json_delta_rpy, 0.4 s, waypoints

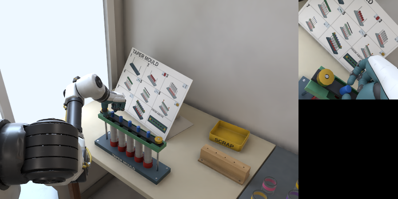R 598 -288 960, 0 -3 -100, 69 -72 2, 9, tips 17 30 107, 19 62 108, 6 45 63, -10 43 56, -22 42 51. Base. Camera -426 -314 1729, 82 -10 -56, -11 -99 1

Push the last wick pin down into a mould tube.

{"arm": {"position": {"x": -38.6, "y": 18.5, "z": 64.0}, "grip": 0.24, "thumb": {"thumb_x": -1.0, "thumb_y": -9.3, "thumb_z": -0.6}, "index": {"index_x": -2.4, "index_y": 12.3, "index_z": -0.1}, "middle": {"middle_x": 0.0, "middle_y": -1.3, "middle_z": 10.1}, "ring": {"ring_x": 0.1, "ring_y": -1.4, "ring_z": 6.7}, "little": {"little_x": 0.4, "little_y": -2.0, "little_z": 4.9}}}
